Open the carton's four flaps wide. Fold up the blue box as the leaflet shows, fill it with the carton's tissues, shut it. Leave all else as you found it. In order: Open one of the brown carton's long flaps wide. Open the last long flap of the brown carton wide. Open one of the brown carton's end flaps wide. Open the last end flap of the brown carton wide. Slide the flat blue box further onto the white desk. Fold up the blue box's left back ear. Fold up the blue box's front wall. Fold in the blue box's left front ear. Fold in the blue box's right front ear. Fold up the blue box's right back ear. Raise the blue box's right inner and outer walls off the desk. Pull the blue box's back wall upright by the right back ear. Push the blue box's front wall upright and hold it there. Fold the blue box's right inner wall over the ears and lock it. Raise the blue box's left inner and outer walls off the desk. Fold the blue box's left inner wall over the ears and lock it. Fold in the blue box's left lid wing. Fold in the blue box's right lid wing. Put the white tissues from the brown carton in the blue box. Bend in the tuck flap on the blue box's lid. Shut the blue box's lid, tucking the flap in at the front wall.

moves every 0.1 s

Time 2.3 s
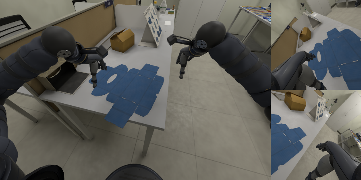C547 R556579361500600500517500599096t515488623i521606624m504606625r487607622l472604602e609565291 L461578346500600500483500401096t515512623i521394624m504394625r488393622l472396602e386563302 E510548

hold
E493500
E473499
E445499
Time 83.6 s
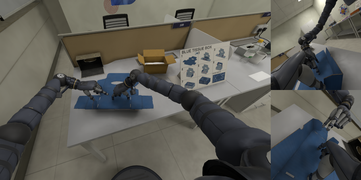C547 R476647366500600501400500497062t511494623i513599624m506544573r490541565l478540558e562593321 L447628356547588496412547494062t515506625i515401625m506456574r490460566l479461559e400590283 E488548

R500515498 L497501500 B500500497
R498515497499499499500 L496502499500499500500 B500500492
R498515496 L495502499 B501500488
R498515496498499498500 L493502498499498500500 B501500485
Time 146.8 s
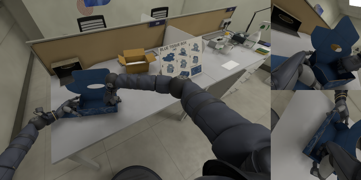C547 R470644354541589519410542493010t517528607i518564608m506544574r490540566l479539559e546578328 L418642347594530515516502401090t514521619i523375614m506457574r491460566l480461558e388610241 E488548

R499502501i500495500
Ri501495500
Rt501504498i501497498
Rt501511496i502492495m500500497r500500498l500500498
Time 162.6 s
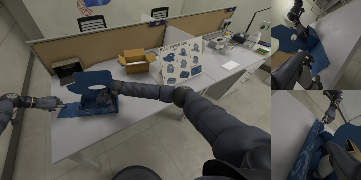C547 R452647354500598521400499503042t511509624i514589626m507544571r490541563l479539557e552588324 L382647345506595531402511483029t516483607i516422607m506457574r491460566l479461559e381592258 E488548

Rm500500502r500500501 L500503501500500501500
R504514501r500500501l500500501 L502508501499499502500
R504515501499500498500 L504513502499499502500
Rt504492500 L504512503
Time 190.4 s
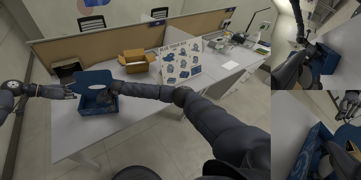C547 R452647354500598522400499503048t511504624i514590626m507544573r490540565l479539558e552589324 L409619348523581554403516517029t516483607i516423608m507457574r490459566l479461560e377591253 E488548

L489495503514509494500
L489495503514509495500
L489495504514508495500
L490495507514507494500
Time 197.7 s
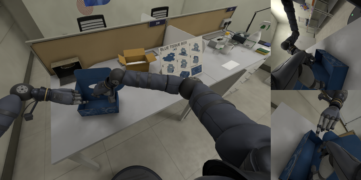C547 R455625351499597523400499501030t516515609i516578609m507544574r490540566l479539559e558579327 L425619341527579555405513528052t515499625i515407626m506457574r490459566l479461560e377592248 E488548

R496524502497502498500t499507499i501492497m500500498r500500498l500500499 L497501502506506496500
R499511501499500499500t500500498i500501500m499500500r500500499l500499500 L499502501502503498500
R504480499502498502500t500498499 L503501499494495503500
R512469500506495504500t501498498m500500501r500500501l500500501 L508499498490489507500
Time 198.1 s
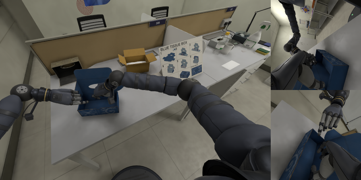C547 R455627351500597523400499501029t515515609i516576607m506544574r490540565l478539559e558580326 L425620341529579555405515529052t515499625i515407626m506457574r490459566l479461560e378593248 E488548

R519480502510491506500 L509499498489488509500
R521492504511490507500 L508500500489488508500
R520496505511490507500 L507501502489488508500
R520496506511489507500 L507502502489487508500
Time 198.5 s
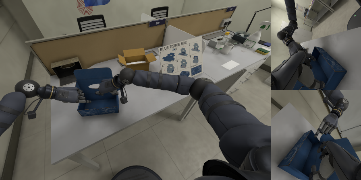C547 R462621353487592536401491487029t516516607i516578608m506544574r490540566l478539560e570580325 L427620341509589544401505509052t515499625i515407626m506457574r490459566l479461560e377589251 E488548

R520495506512489507500 L508502502490487507500
R521495505512490507500 L513506506491486504500
R521496505511489507500 L518512513494484501500
R520497506511489507500 L520519518496483499500
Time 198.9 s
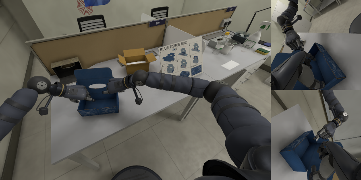C547 R471618356470582549406485469029t516516607i516578608m506544574r490540566l478539560e583580322 L432623344495594533401499488052t515499625i515407626m506457574r490459566l479461560e379590257 E488548

R520497506511489508500 L519524518498484498500
R520496506511489508500 L514530513499488499500
R521496506511490507500 L508535506500494499500
R520496508512490507500 L502535502
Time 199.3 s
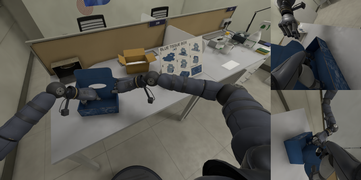C547 R479616359454569555414481452029t516516607i516578608m506544574r490540566l478539560e594580316 L438636349491595529404500471052t515499625i515407626m506457574r490459566l479461560e385596260 E488548

R519497509512489507500 L500532500500499500500
R512496517510491506500 L500524500
R504496527506494504500e490512500 L500517500
R497497530503497502500e483505508 L500513500
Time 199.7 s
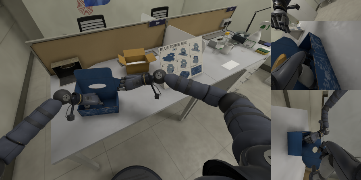C547 R484614367441557557423481439029t516516607i516578608m506544574r490540566l478539560e595586312 L438647349491595529405500470052t515499625i515407626m506457574r490459566l479461560e387600259 E488548

R494498527 L499513499
R494500517 L499514499
R497501509 Lt502499500
L498514500499501500500
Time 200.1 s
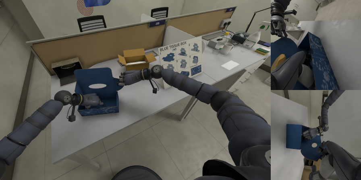C547 R482613375440556557423481439029t516516607i516578608m506544574r490540566l478539560e590587316 L438647350491595530405500469054t513501624i514407625m506457574r490459566l479461560e387600260 E488548

Li502499500
Lt503498501
Li503499500
Lt504497501
R498501503 Li503498500
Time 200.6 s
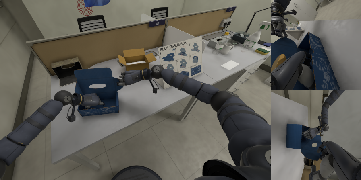C547 R482613375440556558423482439029t516516607i516578608m506544574r490540566l478539560e590587316 L438647350491595530405500470054t514501624i514407625m506457574r490459566l479461560e387600260 E488548

hold
Lt504497501
Lt504497501
Li503498501
R497502502 Lt504497501
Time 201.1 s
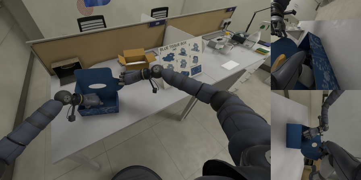C547 R482613375441556558423482439029t516516607i516578608m506544574r490540566l478539560e589587316 L438647350490595530405500470053t515500625i515407626m506457574r490459566l479461560e387600260 E488548

R493503501 L498516499498500500500
R488503500 L499518499t502497500i501501500
R483502500 Lt501492501i501508501m500500499r500500499l500500499
R482503498 L498518500t501483501i501516501m500500497r500500497l501500497
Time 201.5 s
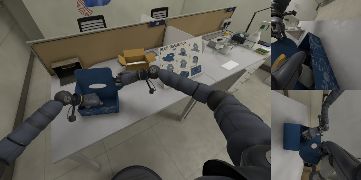C547 R476613374440556558423482439029t516516607i516578608m506544574r490540566l478539560e586588318 L438647351491595531405501469054t513501624i514408626m506457573r490459565l478461559e387600260 E488548

R488506493 Lt502479500i502519500m500500497
R494509487 Lt502480500i502517500m500500497r500500497l501499497
R497512483 Lt503484500i502516500m500500497r500500497l501499497
R495514481e507501496 Lt505491501i502511501m500500497r500500497
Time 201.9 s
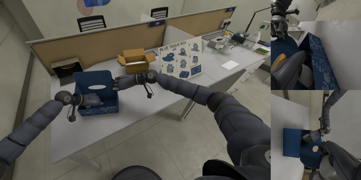C547 R474616367441556558423482439030t516516607i516578608m506544574r490540566l478539560e587589317 L438647351491595531405501470044t510493624i513411626m506457569r490460561l479460555e387601260 E488548

R491513480 Lt505496501i502506501m500500497r500500497l500500498
R487511481 Lt505499501i502503501m500500497r500500497l500500498
R481509483t500501499 Lt505501500i502501500r500499498l500499499
R477506487 Lt505503500i502500500m500499499l500499500
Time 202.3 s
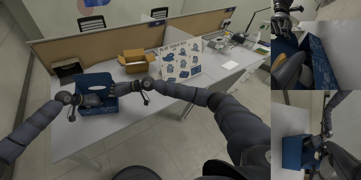C547 R468620358441556558423482439029t516516607i516578608m506544574r490540566l478539560e587589317 L438647351491595531405501470044t510493624i513411625m506457566r490459558l479460553e387601260 E488548

R474504492 Lt505504500i502499500m500499501r499499501l500500501
R472503497m500499500e480496511 Li502498500m500500503r499500503l500501502
R469503502m500498499 Lt505503500m500500504r500500503l500501503
R468503506t501506498m500498498 L498517498r500500503
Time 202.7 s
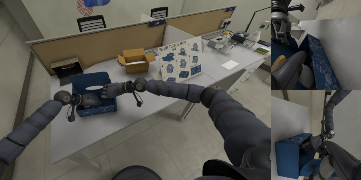C547 R459620358442556559422483440036t516511608i516578608m506547578r490540566l478539560e580586321 L437647351491595531405501469050t512501624i512415625m506456569r490459561l478460555e387600259 E488548

R469503510m500497497 Lt503499501m500500503l501500502
R474501513t500509497m500496496 Li503494501r500500502l501500502
R480501515m500495495 Lt503495501m500500502
R485502518t499510496m500494496 Lr500501502
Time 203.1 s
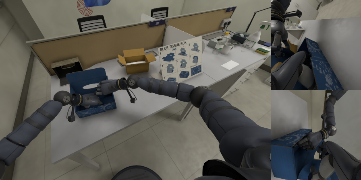C547 R451619364442556559422483440032t519514608i516578608m506545575r490542568l478539560e570588323 L437647351491594532405501468055t511504624i512411626m506456572r490459564l479461558e387601260 E488548

R489504522t497509496m501496496 Ll500500501
R494505523t495508497m501497497r500499499 Lt504491501i503502500r500501500
R496507519 Lt505487502i504509501m500500497r500500497l500500498
R498507511m500496498r500498498 Lt506484501i504514501
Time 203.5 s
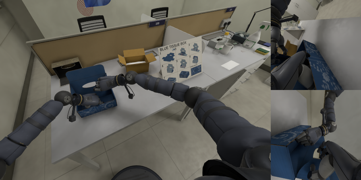C547 R449619370442557558422483439030t521517607i516578608m506546575r490543569l478539560e564589324 L437647352490594531405501468055t509501624i511406625m506456570r490460563l479460557e387601260 E488548

R501508497t493506497e504504497 Lt506487502i504512502m500500497r500500497l501500498
R503508487t492506497m500495498r500497497 Lt507490501i504509501m500500497r500500497l501499498
R505506481t492506497m501495497 Lt506493501i503507501m500500497l501499498
R509503478t494503498r501497496 Lt506494501i503504501m500500497r500499498l500500498
